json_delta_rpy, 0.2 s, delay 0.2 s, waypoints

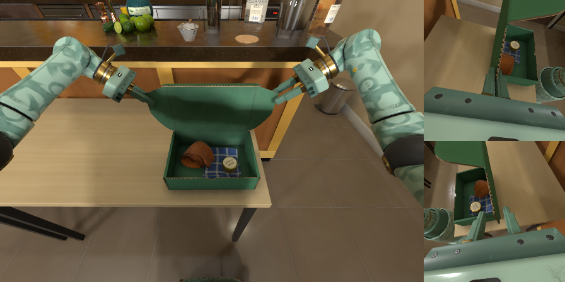R 623 -208 242, 0 76 -65, 100 1 1, 36. L 624 197 224, -1 -76 -65, -100 1 0, 2. Base. Head 0 49. Camera 177 0 533, 66 0 -75, 0 -100 0

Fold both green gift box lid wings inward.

{"right": {"position": {"x": 0.5, "y": 18.2, "z": -14.4}, "rotation": {"roll": -0.4, "pitch": 0.1, "yaw": 0.0}, "grip": 0.00}, "left": {"position": {"x": -0.4, "y": 0.0, "z": 0.7}, "rotation": {"roll": -0.1, "pitch": 0.0, "yaw": 0.0}, "grip": 0.00}, "base": {"forward": -0.1, "left": 0.0, "turn_left": 0.0}, "head": {"pan": 0.1, "tilt": 0.0}}
